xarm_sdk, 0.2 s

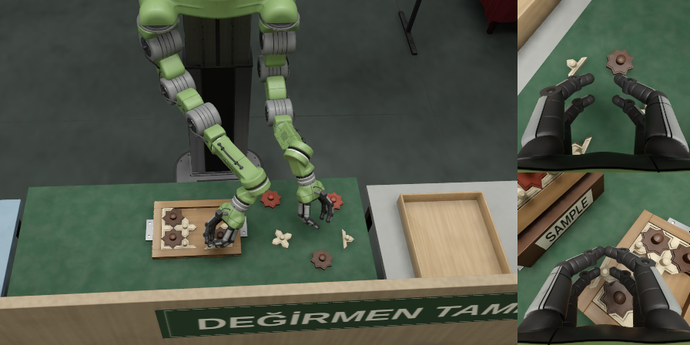R 683 -54 89, 42 -56 -72, -80 -59 -1, 0, tips 18 -5 146, 18 8 146, -18 15 147, -18 -12 147. L 631 304 95, 54 30 -79, 48 -88 0, 27, tips 18 22 146, 18 -22 146, -18 -22 146, -18 22 146. Base. Camera 1506 -63 1674, -56 10 -82, 9 99 5
right.set_servo_cartesian([683.1, -53.8, 89.0, -179.3, -44.3, -54.1])
right.set_gripper_position(0)
right.move_thumb(18.4, -5.0, 146.4)
right.move_index(18.4, 8.0, 145.8)
right.move_middle(-18.4, 15.3, 147.0)
right.move_ring(-18.4, -12.3, 147.3)
left.set_servo_cartesian([631.0, 304.3, 95.5, -179.7, -38.1, 28.5])
left.set_gripper_position(185)
left.move_thumb(18.4, 21.7, 146.5)
left.move_index(18.4, -21.7, 146.1)
left.move_middle(-18.4, -21.7, 146.1)
left.move_ring(-18.4, 21.7, 146.1)
base.move(0.0, 0.0, 0.0)

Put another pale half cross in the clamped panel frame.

right.set_servo_cartesian([664.3, -69.3, 83.1, -180.4, -44.3, -60.3])
right.move_thumb(18.4, -2.7, 145.4)
right.move_index(18.4, 4.3, 144.2)
right.move_middle(-18.4, 8.8, 144.4)
right.move_ring(-18.4, -5.2, 144.9)
left.set_servo_cartesian([631.0, 304.1, 95.5, -179.6, -38.1, 28.4])
left.set_gripper_position(187)
left.move_index(18.4, -22.1, 146.2)
left.move_middle(-18.4, -22.1, 146.2)
left.move_ring(-18.4, 22.1, 146.2)
